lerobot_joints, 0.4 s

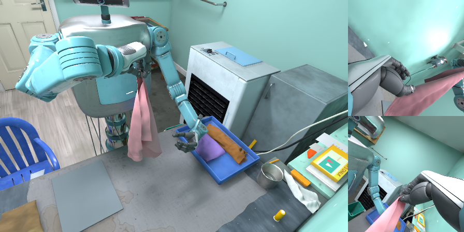R joints 95 13 -42 50 127 -101 -48, 470 -36 539, -31 45 -84, -25 81 53, 0, tips 15 41 125, 21 49 125, 3 45 124. L joints 23 17 -17 63 141 -63 -11, 498 109 216, -18 -89 42, -98 20 0, 29, tips 15 -25 124, 21 -69 126, 4 -68 125. Torso joints 376. Base. Camera 945 -253 814, -62 46 -64, 53 84 9
{"right_j1.pos": 94.8, "right_j2.pos": 12.5, "right_j3.pos": -42.1, "right_j4.pos": 50.0, "right_j5.pos": 127.0, "right_j6.pos": -100.6, "right_j7.pos": -47.9, "right_grip.pos": 0, "right_thumb_x.pos": 14.6, "right_thumb_y.pos": 41.4, "right_thumb_z.pos": 124.8, "right_index_x.pos": 20.9, "right_index_y.pos": 49.2, "right_index_z.pos": 125.3, "right_middle_x.pos": 3.4, "right_middle_y.pos": 45.1, "right_middle_z.pos": 124.3, "left_j1.pos": 22.5, "left_j2.pos": 16.7, "left_j3.pos": -17.0, "left_j4.pos": 63.3, "left_j5.pos": 141.2, "left_j6.pos": -62.5, "left_j7.pos": -10.8, "left_grip.pos": 30, "left_thumb_x.pos": 15.1, "left_thumb_y.pos": -24.8, "left_thumb_z.pos": 124.2, "left_index_x.pos": 21.1, "left_index_y.pos": -68.6, "left_index_z.pos": 125.6, "left_middle_x.pos": 3.9, "left_middle_y.pos": -68.0, "left_middle_z.pos": 125.4, "t1.pos": 376.4, "forward.pos": 0.0, "left.pos": 0.0, "turn_left.pos": 0.0}

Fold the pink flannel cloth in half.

{"right_j1.pos": 95.6, "right_j2.pos": 11.2, "right_j3.pos": -42.0, "right_j4.pos": 49.0, "right_j5.pos": 127.4, "right_j6.pos": -103.3, "right_j7.pos": -49.3, "right_grip.pos": 0, "right_thumb_x.pos": 17.6, "right_thumb_y.pos": 66.7, "right_thumb_z.pos": 113.6, "right_index_x.pos": 19.2, "right_index_y.pos": 32.5, "right_index_z.pos": 117.7, "right_middle_x.pos": 4.8, "right_middle_y.pos": 38.1, "right_middle_z.pos": 120.7, "left_j1.pos": 23.5, "left_j2.pos": 16.8, "left_j3.pos": -17.6, "left_j4.pos": 62.0, "left_j5.pos": 141.1, "left_j6.pos": -64.2, "left_j7.pos": -10.3, "left_grip.pos": 30, "left_thumb_x.pos": 15.1, "left_thumb_y.pos": -24.1, "left_thumb_z.pos": 123.9, "left_index_x.pos": 21.1, "left_index_y.pos": -68.6, "left_index_z.pos": 125.6, "left_middle_x.pos": 3.9, "left_middle_y.pos": -68.1, "left_middle_z.pos": 125.4, "t1.pos": 376.4, "forward.pos": 0.0, "left.pos": 0.0, "turn_left.pos": 0.0}
